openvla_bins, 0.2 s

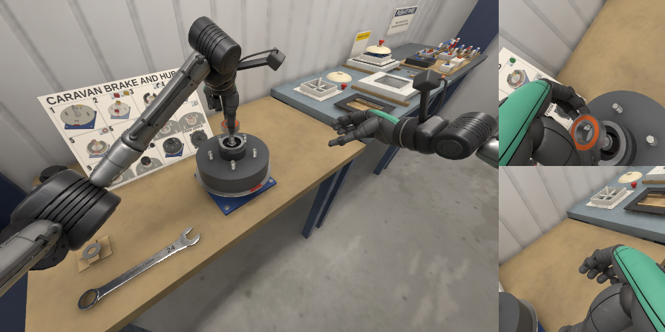R 220 -84 488, -75 20 62, 39 -63 67, 75, tips 15 2 125, 21 91 125, 4 92 126, -12 92 122, -28 93 108. L -49 -114 504, 1 72 69, 13 68 -72, 43, tips 15 -17 124, 24 -74 125, 6 -75 125, -10 -43 56, -22 -41 51. Base. Head 0 36. Camera 484, 0 -72 -69

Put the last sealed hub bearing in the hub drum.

128 128 128 128 128 128 198 128 128 128 128 128 128 128 128 128 128 128 128 128 128 128 128 134 130 128 128 128 76 128 128 128 128 128 128 128 128 128 128 128 128 128 128 128 128 128 128 128 128
